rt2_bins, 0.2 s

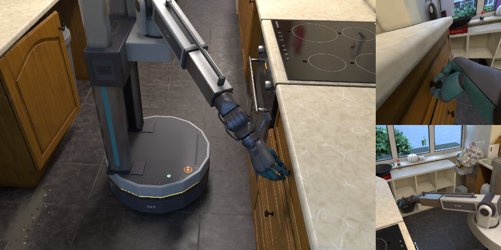R 543 -658 61, 76 0 -65, -1 -100 -1, 16, tips 16 32 122, 21 60 122, 4 65 123, -12 54 120, -28 59 108. Camera 287 -1462 893, -6 77 -63, 100 7 0

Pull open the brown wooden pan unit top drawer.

0 128 128 128 128 128 128 255 129 139 124 127 122 127 128 125 127 128 128 128 128 128 128
